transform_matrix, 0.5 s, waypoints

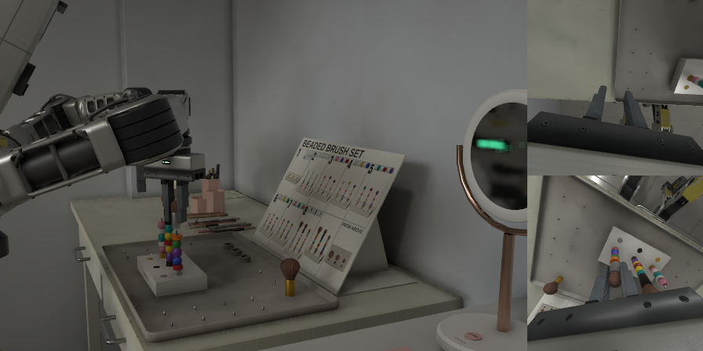R 386 -63 902, 0 0 -100, -72 70 0, 17. L 353 266 907, 0 0 -100, -7 -100 0, 30. Base. Camera 227 -1116 1147, 30 94 -16, 95 -30 0
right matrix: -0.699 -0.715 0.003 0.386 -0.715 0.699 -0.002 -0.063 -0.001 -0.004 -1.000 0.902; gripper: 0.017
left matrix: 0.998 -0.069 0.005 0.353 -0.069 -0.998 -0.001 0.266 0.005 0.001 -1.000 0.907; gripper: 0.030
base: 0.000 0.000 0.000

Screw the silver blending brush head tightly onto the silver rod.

right matrix: -0.700 -0.714 0.004 0.386 -0.714 0.700 -0.002 -0.064 -0.001 -0.004 -1.000 0.894; gripper: 0.000
left matrix: 0.998 -0.065 0.001 0.354 -0.065 -0.998 0.002 0.265 0.001 -0.003 -1.000 0.907
